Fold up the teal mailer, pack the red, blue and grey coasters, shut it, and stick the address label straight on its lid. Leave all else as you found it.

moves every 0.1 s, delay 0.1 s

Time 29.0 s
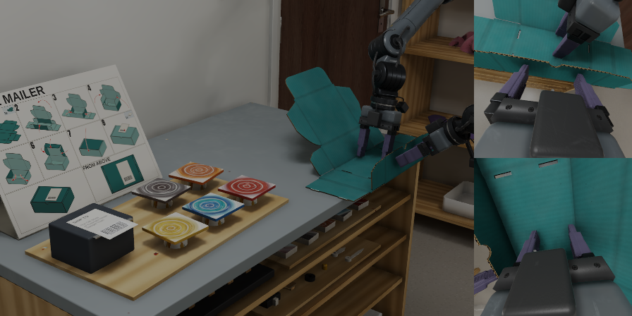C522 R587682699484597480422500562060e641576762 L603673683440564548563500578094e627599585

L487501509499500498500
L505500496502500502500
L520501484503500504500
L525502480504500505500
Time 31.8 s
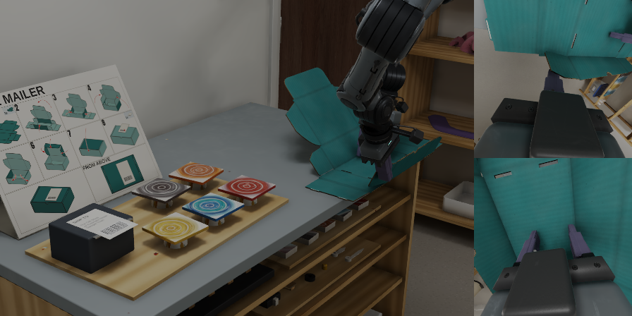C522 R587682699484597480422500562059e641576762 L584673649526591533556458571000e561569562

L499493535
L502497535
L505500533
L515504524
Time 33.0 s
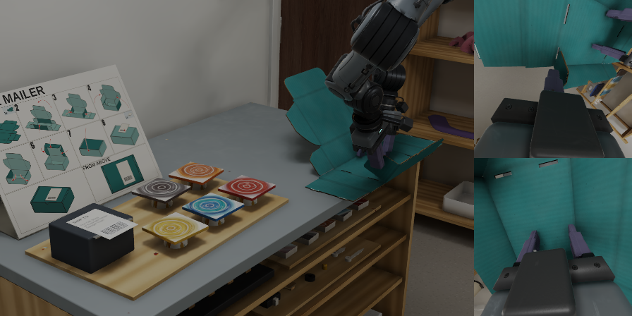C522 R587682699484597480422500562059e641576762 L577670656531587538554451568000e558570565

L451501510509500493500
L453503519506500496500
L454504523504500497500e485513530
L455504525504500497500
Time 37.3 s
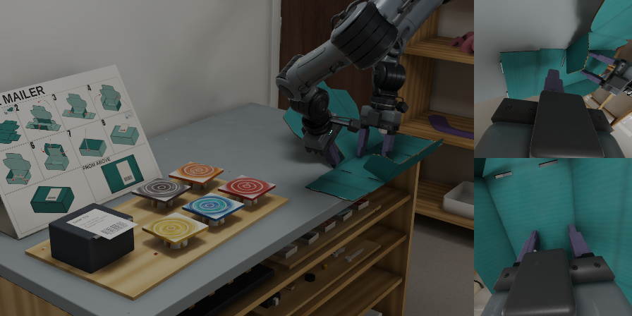C522 R587682699484597480422500562060e641576762 L557671661536582545551443564000e554571570

L510504456505500496500
L509504456505500496500
L506510458503500497500
L503520461502500498500
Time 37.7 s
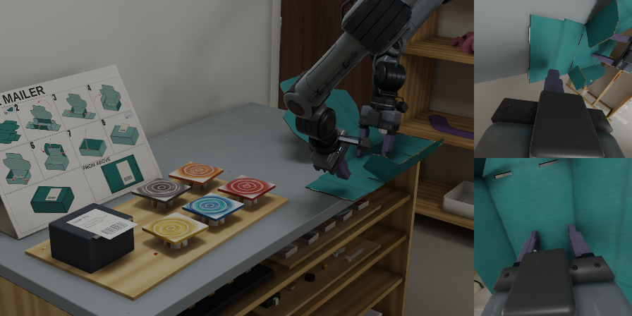C522 R587682699484597480422500562060e641576762 L561672644540577550548436560000e556564563

L500529469
L499535477
L503532496
L511521518
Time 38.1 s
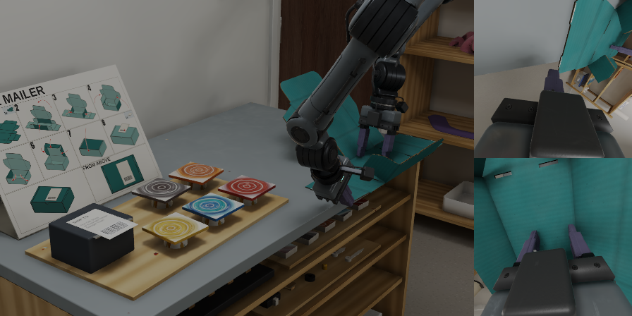C522 R587682699484597480422500562060e641576762 L561684631541575551547434559000e559567563

L512501525500500500500
L506477513501500500500
L502462505502500499500
L503459509503500498500e491472486
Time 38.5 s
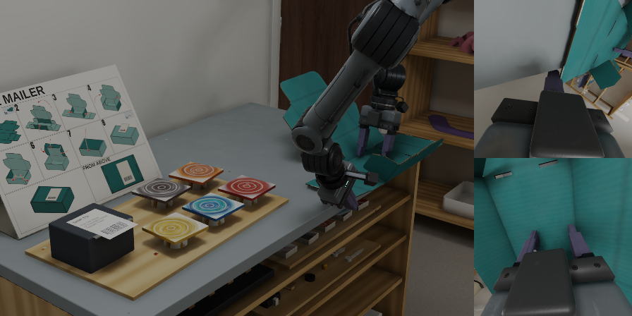C522 R587682699484597480422500562060e641576762 L564682637541575552547433558000e559567562

L504460514503500498500
L507462519502500498500
L510466523500500499500
L511471525497500502500
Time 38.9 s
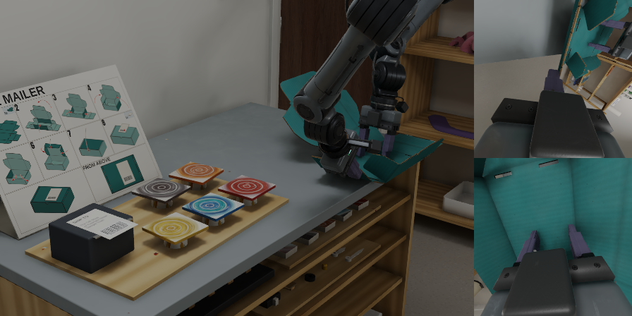C522 R587682699484597480422500562060e641576762 L566667643543572554545431556000e556559559

L513476528495500504500
L516480530495500504500
L520485531495500504500
L522490531494500505500
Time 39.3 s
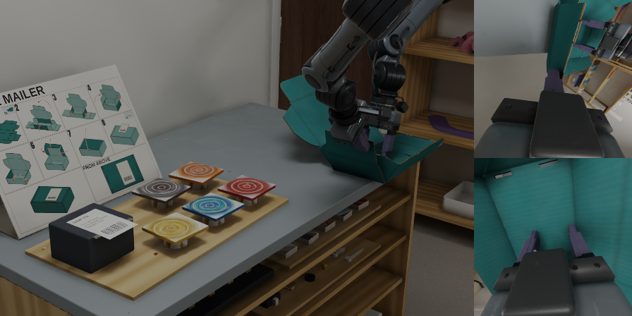C522 R587682699484597480422500562060e641576762 L573656655540577550548437560000e555559560

L524495532494500504500
L525501532494500504500
L524507531495500504500
L524513529496500503500
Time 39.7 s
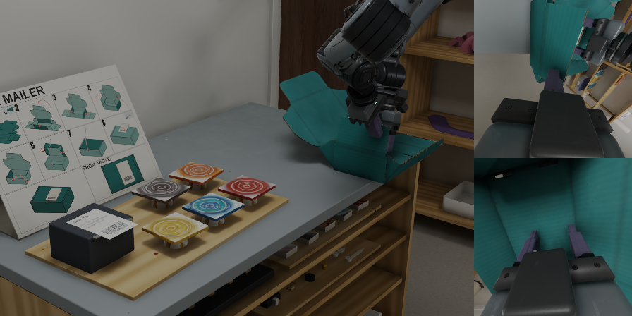C522 R587682699484597480422500562060e641576762 L584654671533585541553447566000e558576572

L512508514499500501500
L492494488502500498500
L476488467504500497500
L471493461506500496500
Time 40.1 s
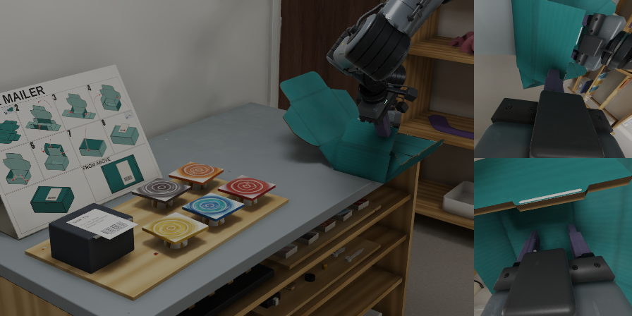C522 R587682699484597480422500562060e641576762 L587655674532585541553448567000e558577573

L472501461507500494500
L472508461507500494500
L475515462507500495500
L480523463507500495500
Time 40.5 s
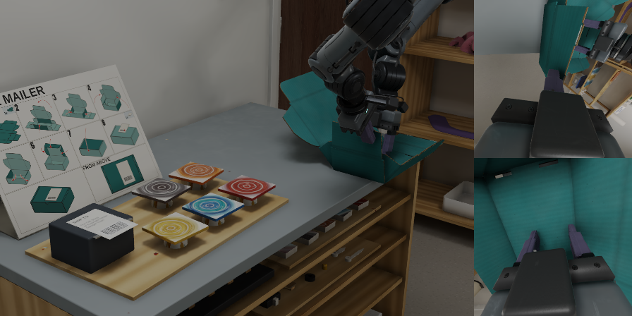C522 R587682699484597480422500562060e641576762 L574655657539579548549438562000e555561561

L483518468506500496500
L482502474503500498500
L481491478
L481489479
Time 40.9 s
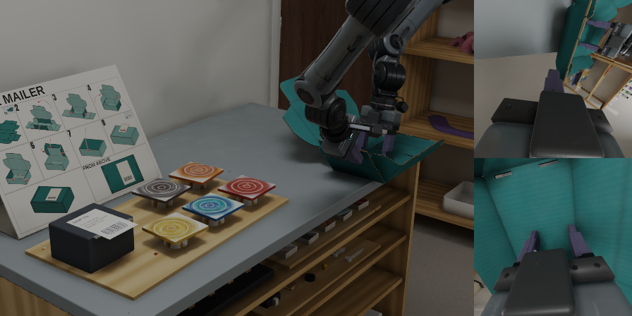C522 R587682699484597480422500562060e641576762 L565660644543572554545431556000e555555558

L486491484
L493496493
hold
hold
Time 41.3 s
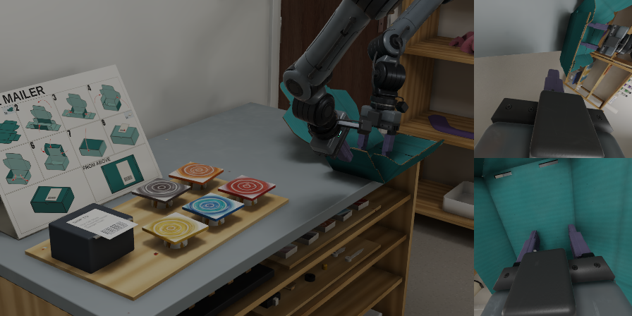C522 R587682699484597480422500562060e641576762 L559657637543572554545431556000e553548556

hold
L504485513501511507515
R501503500 L509471528502523514530
R501484500e500492508 L511468536503527517500
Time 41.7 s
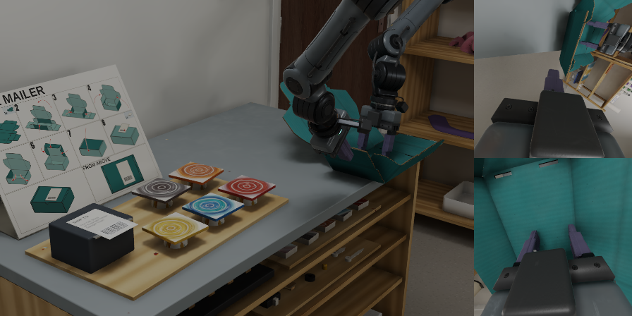C522 R587682699484597480422500562060e641576762 L561652642544575550556434550000e552548557

R502461500e499482517 L514473538503528517540
R502447501499502500500e500477520 L515478542503528516540
R505448501498505499491e503480519 L517482544503527516540
R516461500496513497500e513490518 L518488544503527517540e488538542
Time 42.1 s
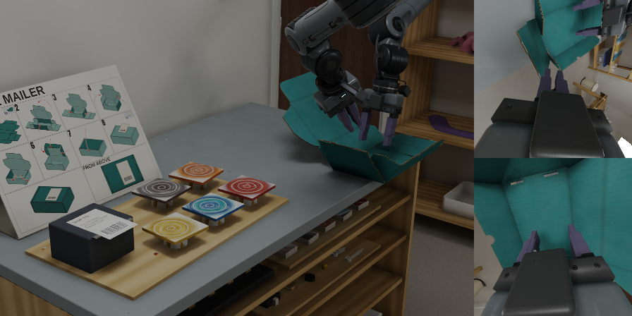C522 R588664699484597480423500564060e642567770 L567641659542583536585450516027e548560568

R528475500494522495483e524500517 L519495543503527517526
R534488499492526493500e531506515 L521507539503526515500e490532551
R534497499491527493482e535509513 L522518533503524514500e493525547
R534502498491527494500e538511511 L521523529503523515500e494519545
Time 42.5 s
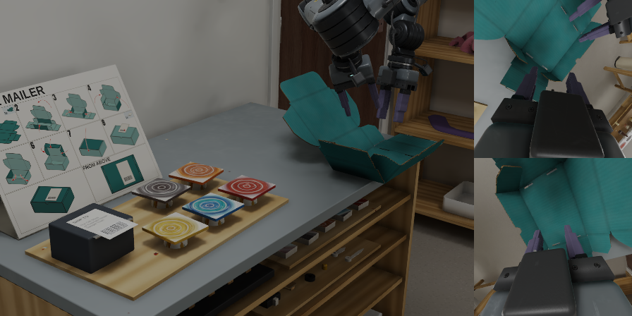C522 R598655699484596477444510582043e650568775 L575640675534590527594470481060e545571584

R534502499492527494491e539510510 L522525528503523515500e497516545
R534502500492527493500e540508508 L520529527502522514500
R533502499492527493492e542507507 L518534525502520512500
R533501499492527494500e544504506 L513542517502513508500
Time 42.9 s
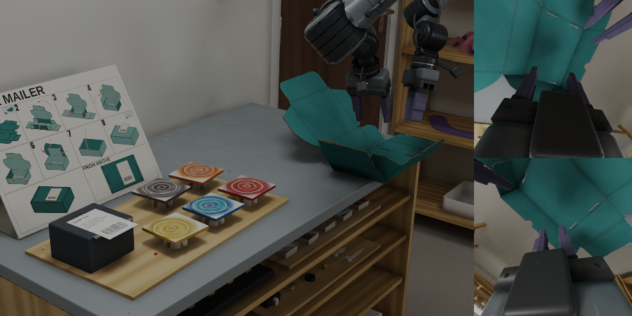C522 R613655699482594472483526595026e667572779 L584652687521595521585492448060e544580604

R533501499492527494492e546501505 L506549508501506505500
R533502499492527494500e546499504 L502552502500502502500
R533502500492527494491 L500549500
R533501500491527494500 L500533499
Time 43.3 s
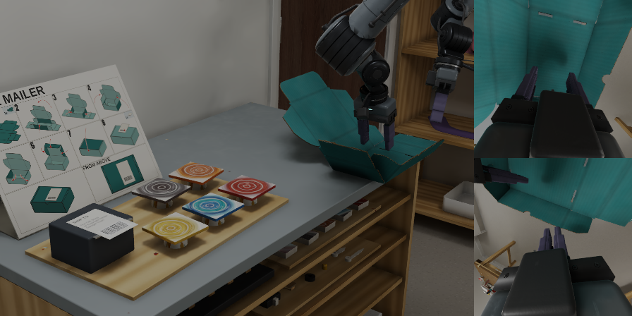C522 R627656698478592469526537589009e687573781 L588672693516597519578500437060e551587610

R530503500492525495500 L499516499501499500500
R519515502496515497500 L499509499
R507526503 L499508499
R501531503
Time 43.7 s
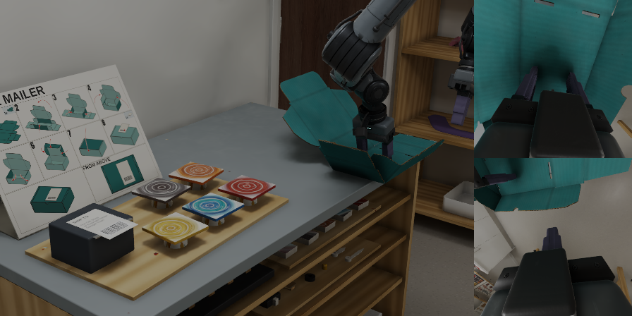C522 R640659698474591467557542571000e704571779 L588682693516597520578500437060e554589610

R502532503e496509495
R503532504500500500500
R501529504
R502518502
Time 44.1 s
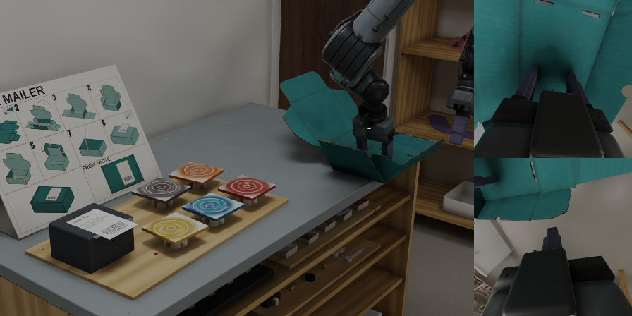C522 R640673700474591467557542571000e703575777 L588682693516597520578500437060e554590610

hold
hold
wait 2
R500500500
R498499504
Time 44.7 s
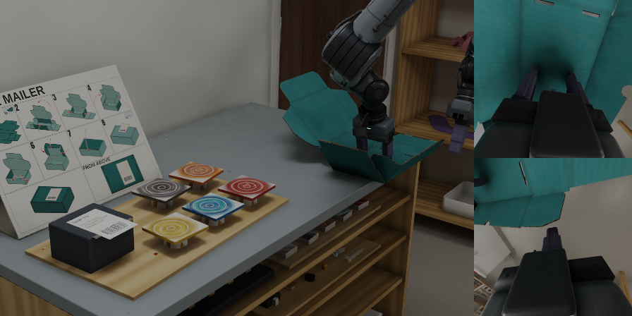C522 R641677700474591467557542571000e703577775 L588682693516597520578500437060e554590610

R495498510
R491495516
R487491521
R481487520
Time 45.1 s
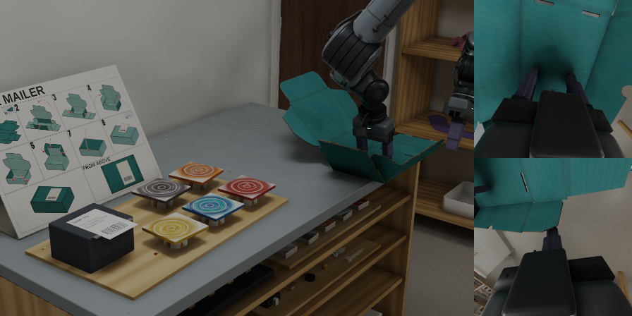C522 R639676704473591467557542571000e703575777 L588682693516597520578500437060e554590610

R475486512e484495507
R469487502e476501504
R467490495e473506499
R467494490e471509495
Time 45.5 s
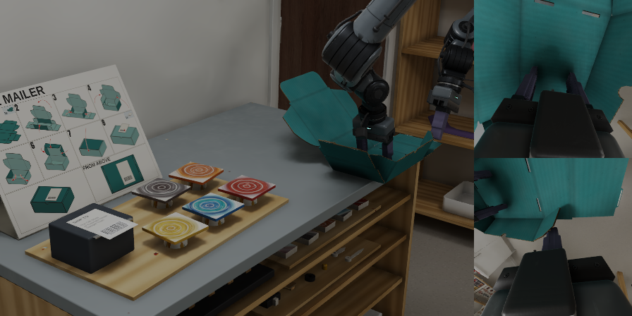C522 R628671710473591467557542571000e697573780 L588682693516597520578500437060e554590610

R466498489e470511493
R473502484e474513490
R486506474e481515487
R498505484
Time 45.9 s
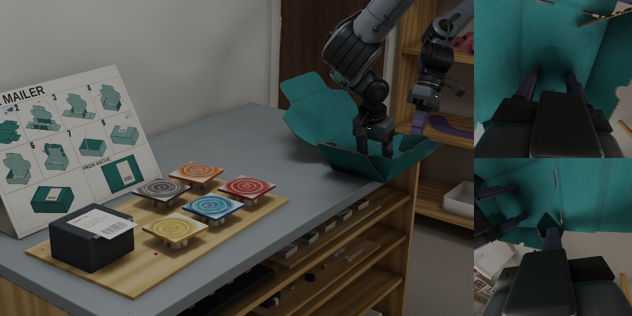C522 R614670703474591467557542571000e682580775 L588682693516597520578500437060e554590610

R506497511
R517494526
R532498520
R530501520496500502500
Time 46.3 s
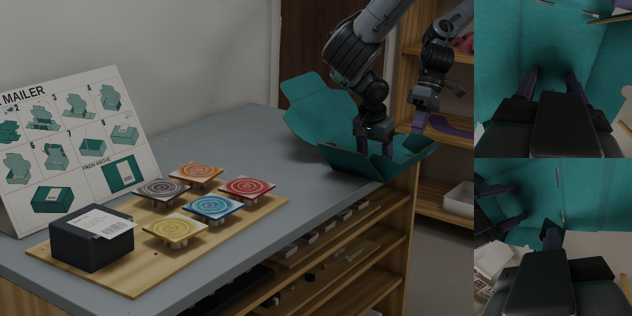C522 R617669706474591468557542571000e687577778 L588682693516597520578500437060e554590610

R513501535490500507500
R493500548489500509500e522477512
R482500548490500508500e505485509
R473502544492500506500e493493506
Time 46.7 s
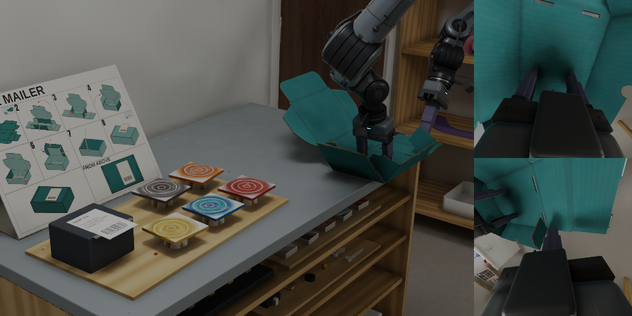C522 R624670720467584458553554566000e700569782 L588682693516597520578500437060e554589610

R468504540495500504500e483499503
R464503538497500503500e476502502
R464504538497500502500e473503501
R464507536497500502500e469506498
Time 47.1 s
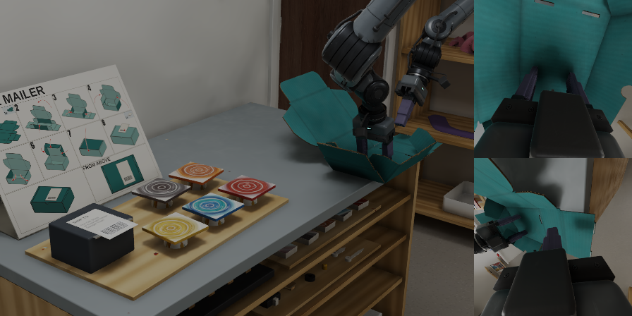C522 R608671741460577450548564560000e691568784 L588682693516597520578500437060e554590610

R463513531497500502500e464510493
R465517513e464514488
R470518485e470517484
R485512473e486511489
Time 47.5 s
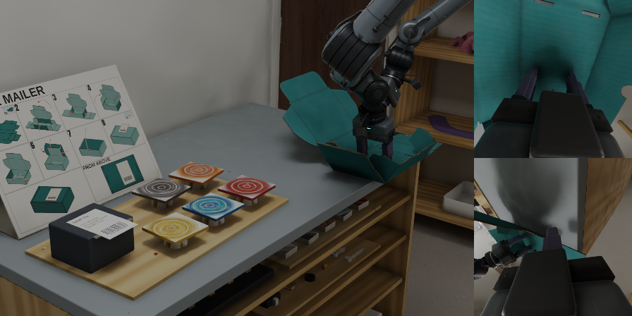C522 R593677750459574447547567558000e675574780 L588682693516597520578500437060e554590610

R506500480502501499500
R517489488505501497500
R515483486507500495500
R508482480508500494500
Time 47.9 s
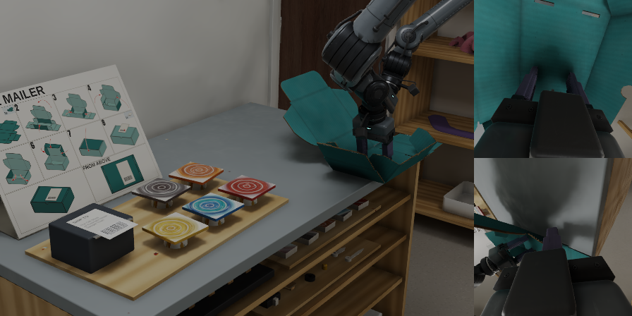C522 R594677742460577450548564560000e679573780 L588682693516597520578500437060e554590610

R502484478509500493500
R500487475509500492500
R498490473509500493500
R497496471507499494500
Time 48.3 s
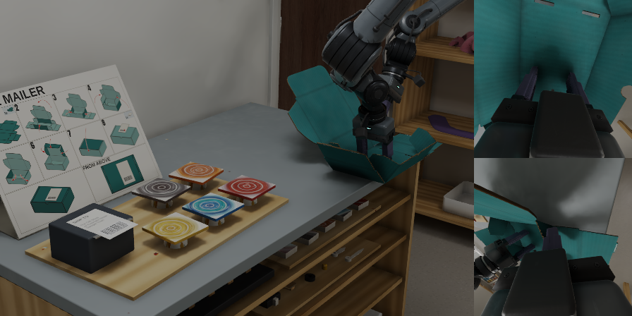C522 R596670733469587461555550567000e678571782 L588682693516597520578500437060e554590610

R495501470504499497500e479506492
R489505474
R482509480
R489505494
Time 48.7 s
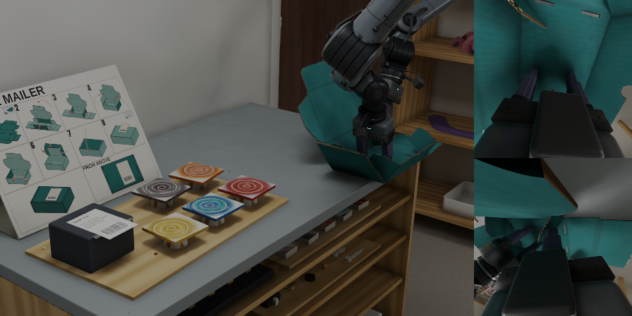C522 R592670720473591467557542571000e667575777 L588682693516597520578500437060e554590610

R510494513
R521492530498500501500
R513498537494500504500
R504502529493500505500
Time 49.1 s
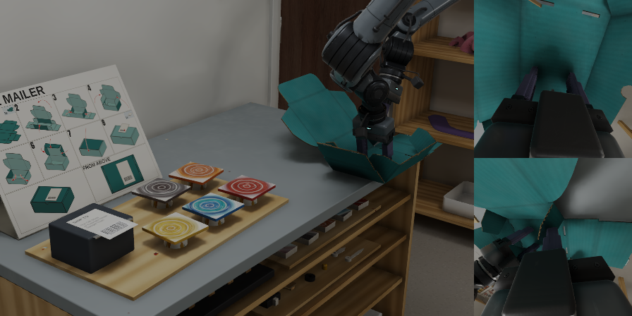C522 R594669725473590466556543570000e672572780 L588682693516597520578500437060e554590610

R501501515496500503500
hold
R501501500
hold
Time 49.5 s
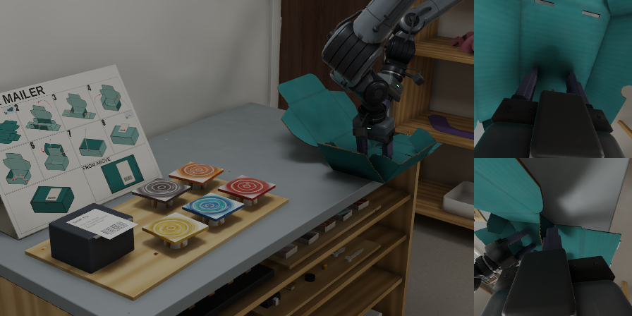C522 R595669733469586460554551567000e678571782 L588682693516597520578500437060e554590610

hold
R520501500498500502500e517495505
R540503500496500503500
R550504500495500503500
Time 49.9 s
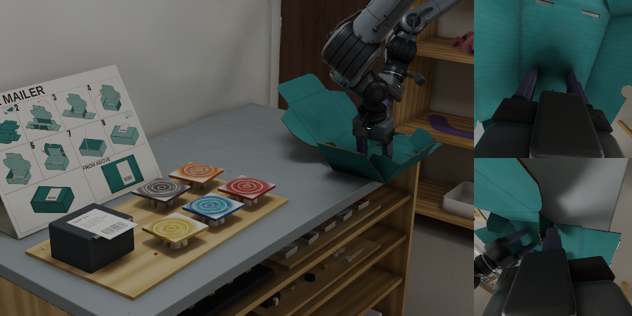C522 R598669733467585460553552567000e681570783 L588682693516597520578500437060e554590610

R546503499495500504500
R547503500496500504500
R547503500496500504500
R547503500495500504500
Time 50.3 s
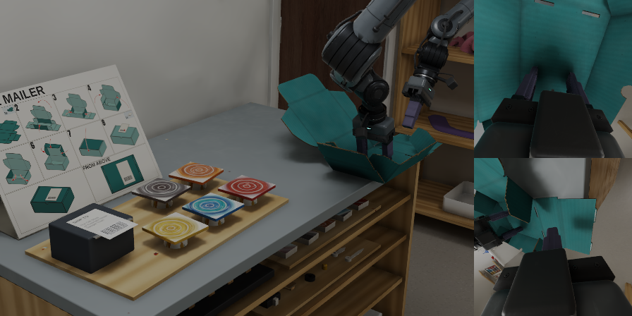C522 R619671733463581454550559563000e700566784 L588682693516597520578500437060e554590610

R545505500495500503500
R542513503497500502500
R537523507498500501500e511499496
R529532508e500509495
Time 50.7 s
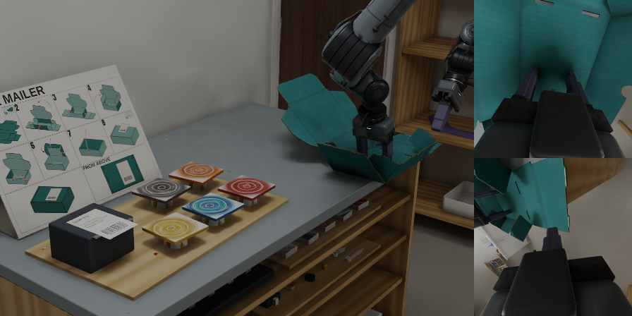C522 R639674733459576449548565559000e713562782 L588682693516597520578500437060e554590610

R516536506e493518492
R497529492e487522491
R480514481e484518493
R482489485500500501500e496501501
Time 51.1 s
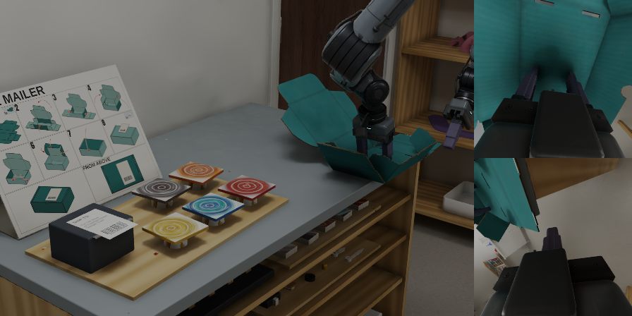C522 R646688733459575448547566559000e711569779 L588682693516597520578500437060e554590610

R494467496499500501500e510482509
R494458498498500502500e513477510
R488459496497500502500 L500507499
R483462492497500502500
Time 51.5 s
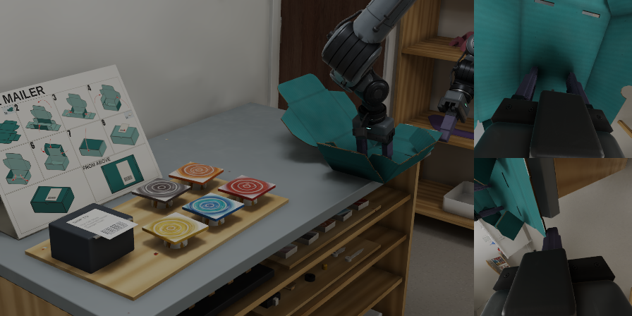C522 R641677729458574447546568558000e712564781 L588682693516597520578500437060e554590610

R479465490
R475469486501500499500
R471472484504500498500
R472477479505500496500
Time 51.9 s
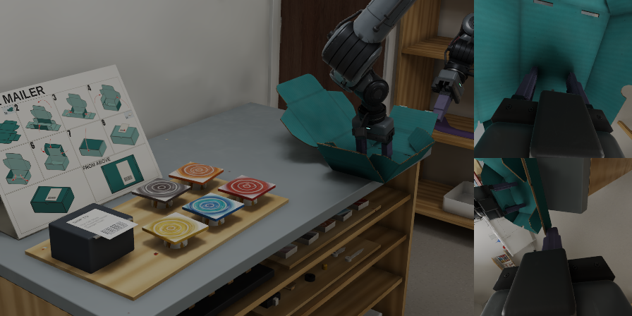C522 R632662725457573446546568557000e713560784 L588682693516597520578500438060e554590610

R473482476506501495500e473509503
R473487473506500496500
R475492470506500496500
R476498468506500495500
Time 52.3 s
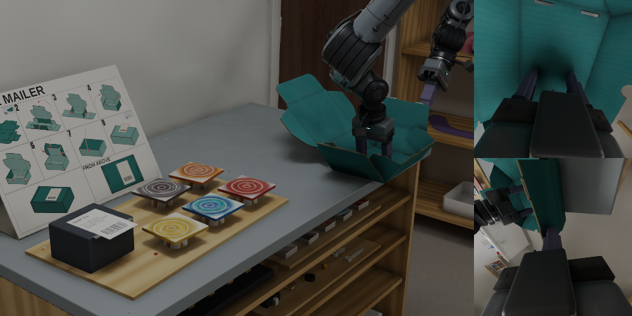C522 R619653713463581454550559563000e699566784 L588682693516597520578500438060e554589610

R476504468505500495500
R476511469504500496500e456523486
R481513474503500498500e465518486
R499501498500500500500
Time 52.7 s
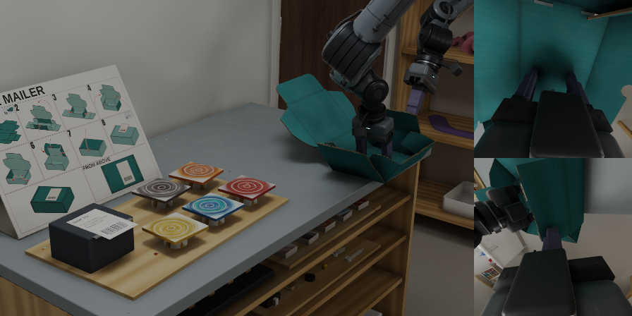C522 R608656700468586460554551567000e680575779 L588682693516597520578500437060e554590610

R519488523497500502500
R530490537495500504500
R531496537493500506500
R531505536492500506500
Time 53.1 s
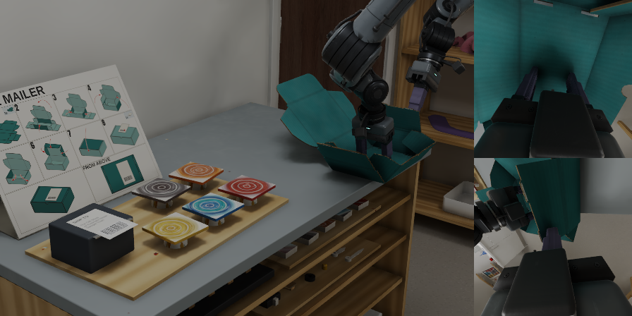C522 R614653707466584457553555565000e692569783 L588682693516597520578500437060e554590610

R532512534493500505500
R532520530493500505500e530484500
R531522525493500505500e522489499
R525511524496500504500
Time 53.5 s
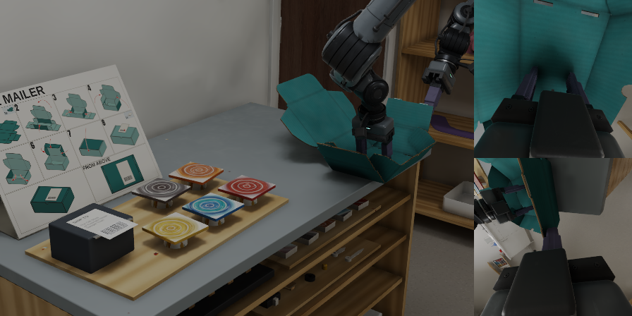C522 R629660723458574448547567558000e712559784 L588682693516597520578500437060e554590610

R518496524
R513489525
R512489523
R508493514
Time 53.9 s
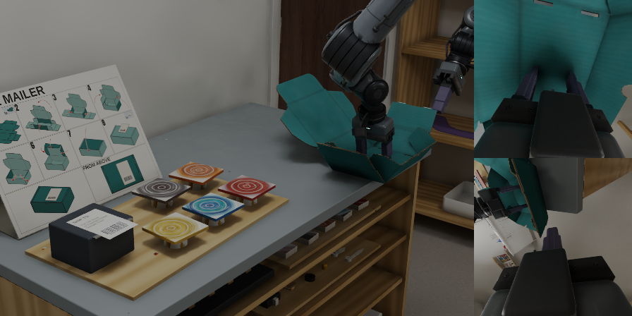C522 R636659733456572446545569556000e718554784 L588682693516597520578500437060e554590610

hold
hold
R493494499505490502513
R486487498509479505526
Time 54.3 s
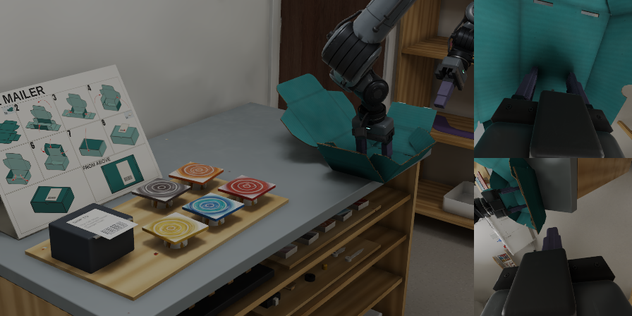C522 R638657736456572446545569556000e720551785 L588682693516597520578500437060e554590610

R482484496511474506500
R484485494512474506540
R484486493512474506500e471500509
R483487493512474506534
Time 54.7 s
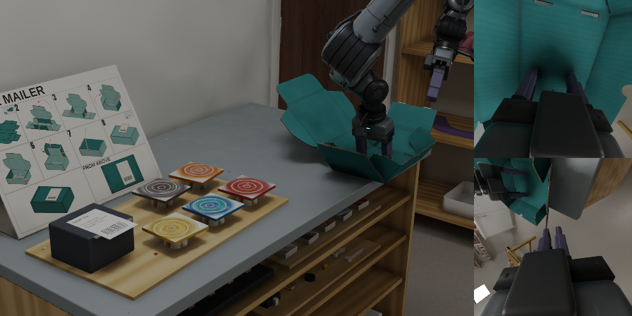C522 R631651735470578445515561578019e711552788 L588682693516597520578500437060e554590610

R482488493512473506500
R483489492511474506519
R482489491511474506500
R481490491512474506513
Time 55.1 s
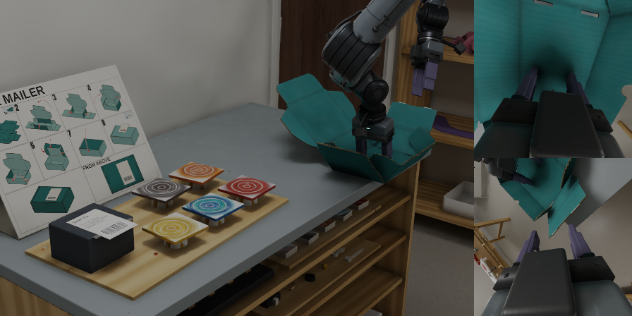C522 R622644731484586451472543586067e693553791 L588682693516597520578500437060e554590610

R481491491512474506500
R481492490512474506514e455498498
R481494489511474506500e454495496
R480496489510476505500
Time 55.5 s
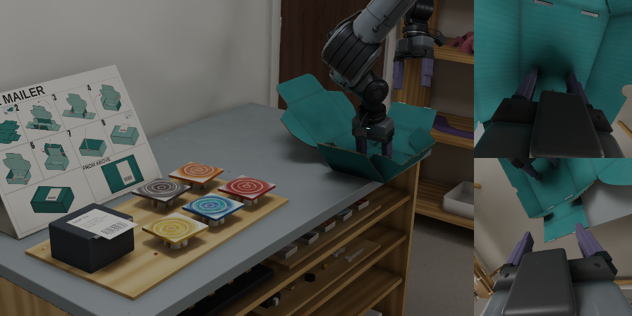C522 R615641728493592462440526575094e679552792 L588682693516597520578500437060e554590610

R477502486507485503500
R476508482
R486507488
R496502496
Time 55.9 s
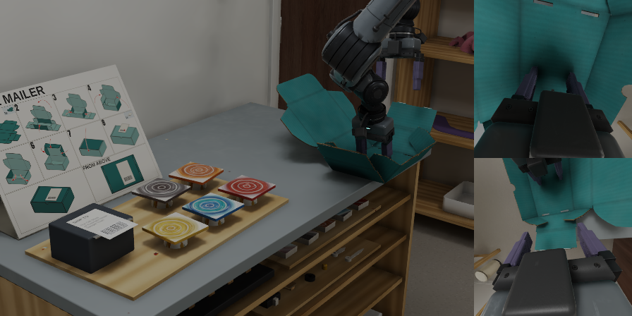C522 R603642721496595470422516561094e659554787 L588682693516597520578500437060e554590610

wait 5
R501500500
hold
hold
R497514504
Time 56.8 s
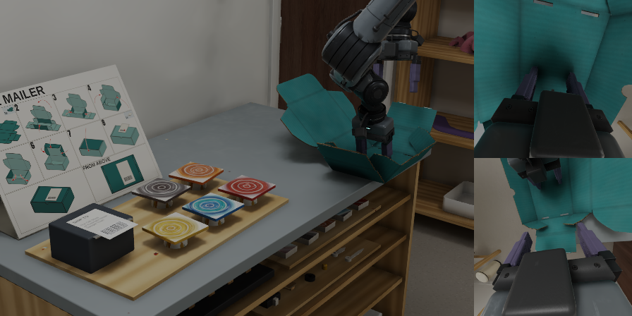C522 R603642721496595470423516562094e660554787 L588682693516597520578500437060e554589610

R494528508
R493533509
R492533509
R493533507500499501500
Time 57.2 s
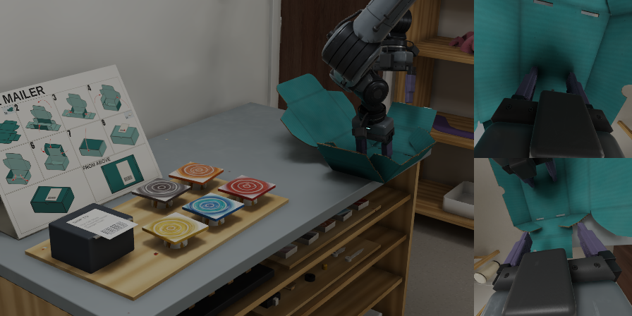C522 R601652724496595470423516561094e659558785 L588682693516597520578500437060e554589610

R496530504
R503517498e498505497
R510502492e502500501
R514496490500499499500
